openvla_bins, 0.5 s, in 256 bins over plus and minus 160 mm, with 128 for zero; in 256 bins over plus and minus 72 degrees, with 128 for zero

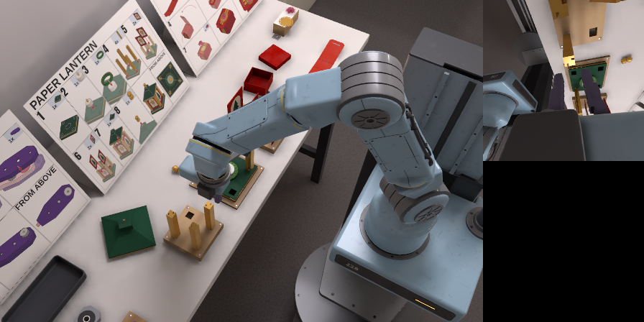R -56 78 1147, 0 56 83, -87 -41 28, 25. Camera 1989, 0 -57 -82

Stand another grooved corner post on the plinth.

123 136 127 128 128 128 89
